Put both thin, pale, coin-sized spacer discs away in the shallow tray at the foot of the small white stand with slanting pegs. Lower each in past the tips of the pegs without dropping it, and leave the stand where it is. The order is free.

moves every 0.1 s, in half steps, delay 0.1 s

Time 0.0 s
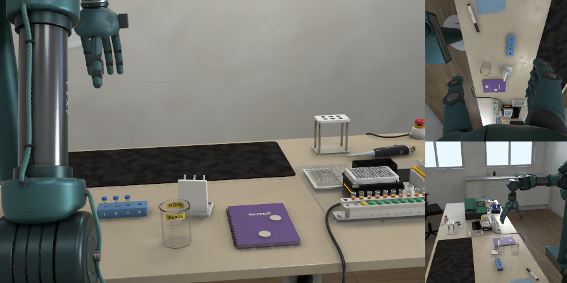C518 R434555549500600500494500600126t500424645i535574647m512574647r488574647l465574647

hold
Ri500503499l500503499
Ri500511495l500511495
Ri500517491l500517491
Ri500521487l500521487
Ri500517489l500517489
Ri500512492l500512492
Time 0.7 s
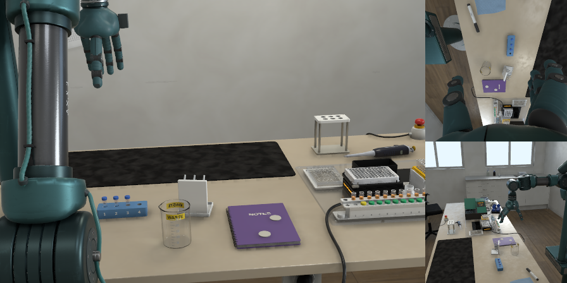C518 R434555549500600500494500600126t500424645i535592637m512574647r488574647l465592637

Ri500508494l500508494
hold
hold
R508506501500504500500t500504500m500496500r500496500
R522514503500510500500t500507500m500493500r500493500
R538524503500518500500t500510500m500490500r500490500
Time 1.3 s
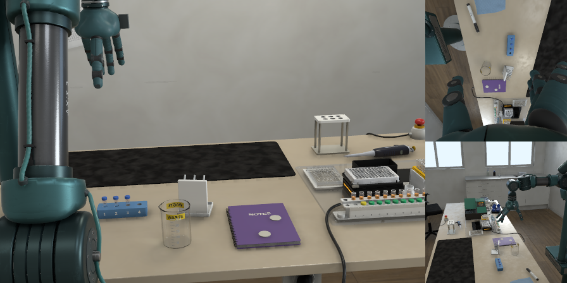C518 R435556549500600500496500600126t500426645i535602629m512571647r488571647l465602629

R550530504500522500500t500511500m500490500r500490500
R564538506500528500500t500510499m500490499r500490499
R576546505500534500500t500508499m500489499r500489499
R584552502500538500500t500506500m500489500r500489500
R587556500500540500500t500506499m500489500r500489500
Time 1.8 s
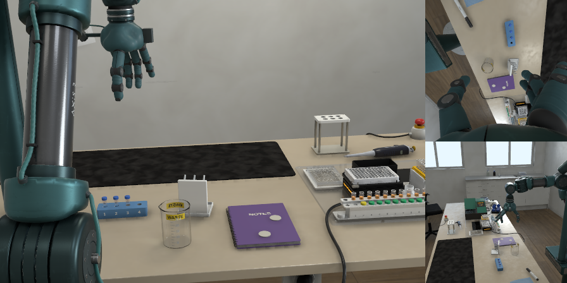C518 R449565550500600500518500598098t500439645i535603629m512555646r488555646l465602629

R589556499500542498500t500507500m500489498r500489498
R589556495500542498500t500508499m500489493r500489493
R588556492500540498500t500509500m500489489r500489489
R588560488500540500500t500510499m500489486r500489486
R584560486500540500500t500511496m500490490r500490490
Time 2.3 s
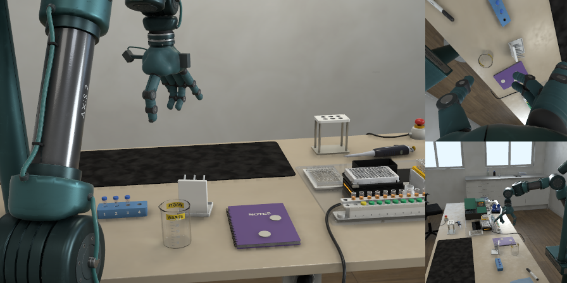C518 R471578549500600499551501586071t500447645i535603629m512537638r488537638l465602629

R585562484500542500500t500511493m500490495r500490495
R583564484500542498500t500511490m500491499r500491499
R581564482502542498500t500510487m500496499r500496499
R579566479502542498500t500509489m500497500r500497500
R577568477500540498500t500509493
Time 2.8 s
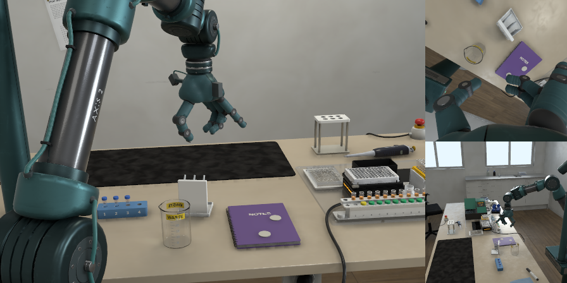C518 R491594545500600500578500563042t500464633i535603629m512524631r488524631l465603629

R574570475500540500500t500508497
R572574474500542500500t500500502
R570576472500542500500t500503500i500499501m500496499r500496499l500499501
R566580474500540498500t500503500i500500499m500499500r500499500l500500499
R562580473500540498500t500504499i500499500m500498499r500498499l500499500
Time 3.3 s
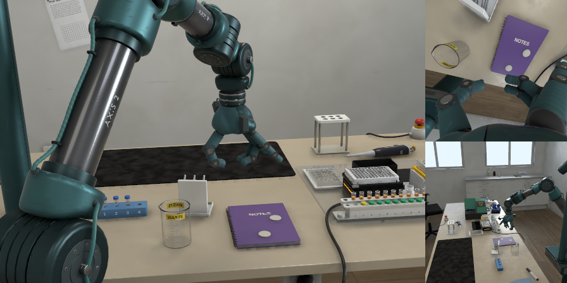C518 R509612539499600500594501533034t500470629i535602630m512522631r488522631l465602630

R556582472500540498500t500504500i500501499m500501500r500501500l500501499
R549578476500538500500i500504496l500504496
R543574477500536500500i500504496l500504496
R534562482500530500500i500504496l500504496
R528552485500524498500i500503498l500503498
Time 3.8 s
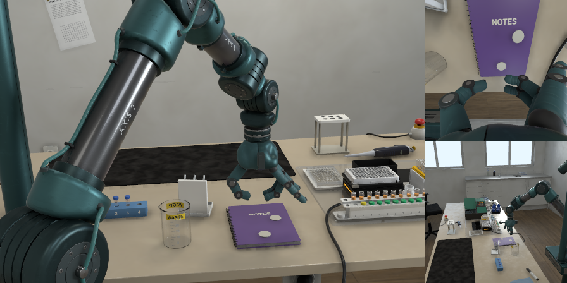C518 R521630533499600500600501502030t500474629i535600632m512522630r488522630l465600632

R520540488500518498500i500502498l500502498
R513528492500512498500i500503497l500503497
R506516497500506500500
R504506498i500501499l500501499
hold
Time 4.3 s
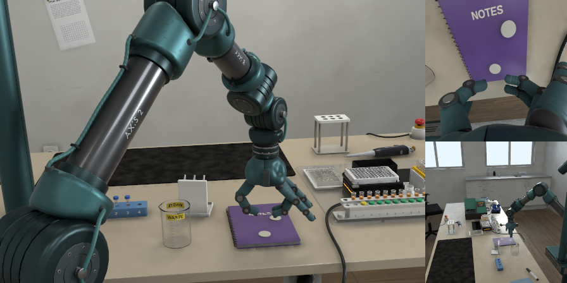C518 R525638531500600500599500490030t500475629i535603629m512522630r488522630l465603629

hold
hold
R498516502
R498532502
R496544502
R498544500
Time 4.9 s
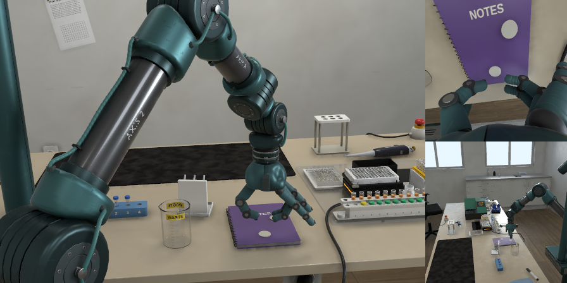C518 R525642531500600500599500490030t500475629i535602629m512522630r488522630l465602629

R498540500
R500532500
R500526500
R500520500
R498514500
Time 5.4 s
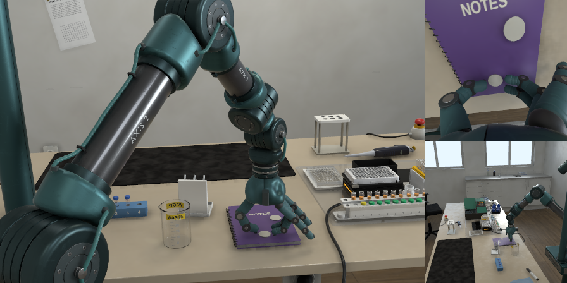C518 R525650532500600500599500490030t500475629i535602629m512522630r488522630l465602629

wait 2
Rt500502500m500499500r500499500
Rt500505500m500495500r500495500
hold
Rm500495500r500495500
Rt500503500m500495500r500495500
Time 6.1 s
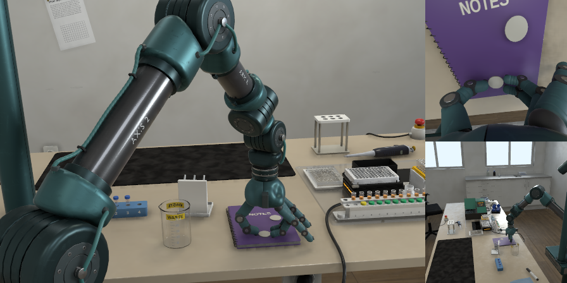C518 R524651532500600500600500490024t500477628i535602629m512519630r488519630l465602629

Rt500503500m500495500r500495500
Rt500499500m500500501r500500501
Rt500501499i500498502m500499499r500499499l500498502
R500502500t500502498i500494505m500498498r500498498l500494505
hold
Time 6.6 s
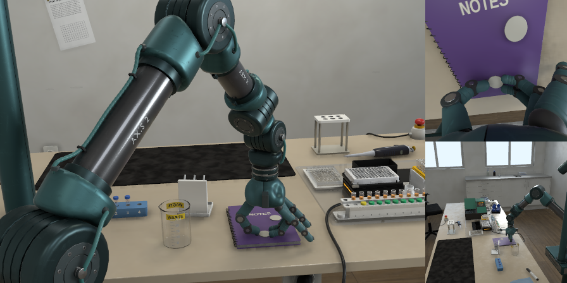C518 R524651532500600500599500490020t500478629i535602630m512517631r488517631l465602630

Rt500504499i500494505m500497499r500497499l500494505
Ri500494505l500494505
Ri500493505l500493505
hold
R500496500t500503499i500495503l500495503
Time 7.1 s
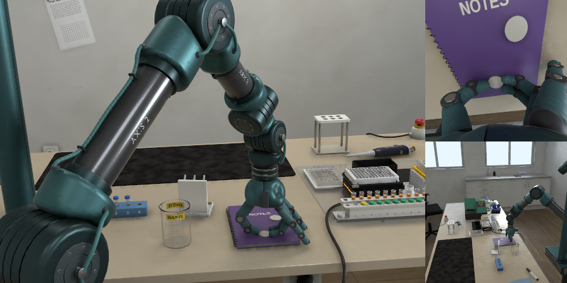C518 R524651532500600500600500490020t500479629i535592638m512517631r488517631l465592638

R500490500i500496503l500496503
R500482500i500496502l500496502
R500476500i500498501l500498501
R500466502i500500499l500501499
R499454506i500501499l500501499
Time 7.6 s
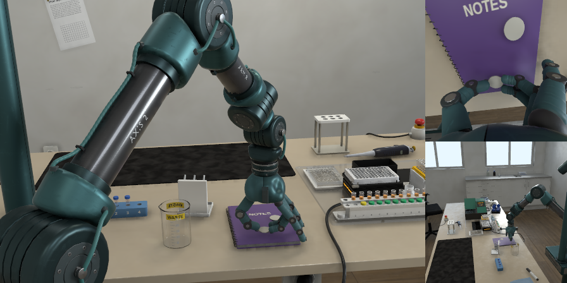C518 R524647531500600500599500490020t500479629i535586641m512516631r488516631l465586641

R499452524
R496462552
R492476580
R490484598
R486490603496504500500
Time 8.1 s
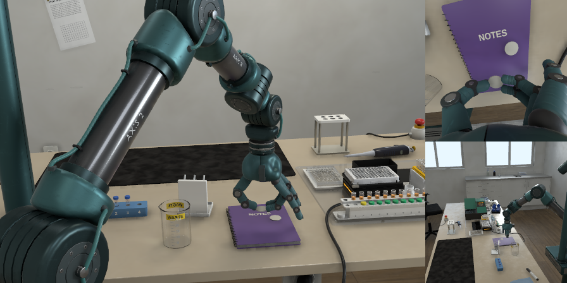C518 R523638543500600500599500490020t500479629i535587640m512516631r488516631l465587640

R481494605490512499500
R474500598482518498500
R471506589476524497500i500501499l500501499
R458510578476524497500
R443516570478522497500
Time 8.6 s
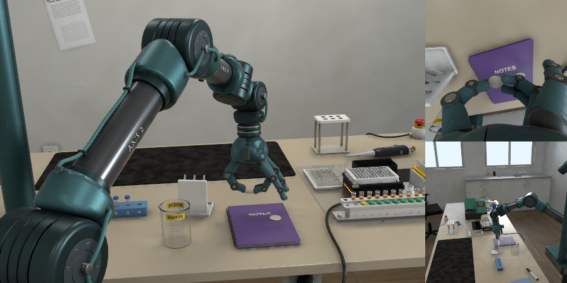C518 R518638566500599487597497477020t500479629i535587640m512516631r488516631l465587640

R431516556484518498500i500501500l500501500
R426518543488514499500
R432514530492508499500
R443514521494506499500
R458510515494504499500
